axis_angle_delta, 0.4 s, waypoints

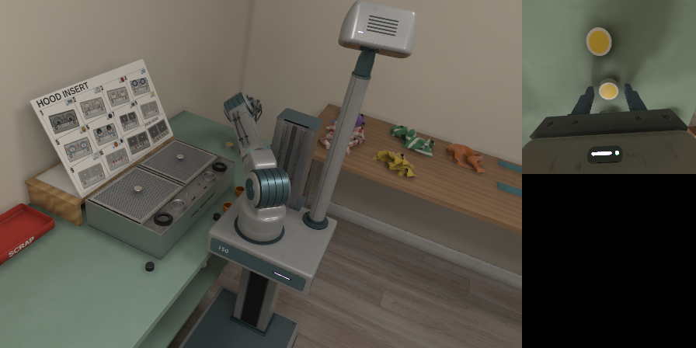R -540 -326 866, 0 -1 -100, -100 2 0, 56. Base. Camera 989 264 1834, -79 -25 -56, -40 90 16

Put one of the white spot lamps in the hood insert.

position: 0.0 0.0 0.0; gripper: 2.4
base: 0.0 0.0 0.0
